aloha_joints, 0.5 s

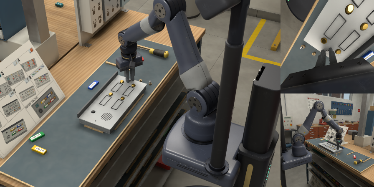R joints 20 38 92 0 50 -166, 472 -146 60, -1 0 -100, 55 83 0, 14. Torso joints 542. Base. Camera -330 1218 1293, 37 -67 -64, -88 -47 -2
[0.341, 0.662, 1.610, 0.003, 0.876, -2.899, 0.13, 0.542, 0.000, 0.000, 0.000]

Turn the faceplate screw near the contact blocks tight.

[0.341, 0.661, 1.610, 0.003, 0.878, -2.783, 0.00, 0.542, 0.000, 0.000, 0.000]
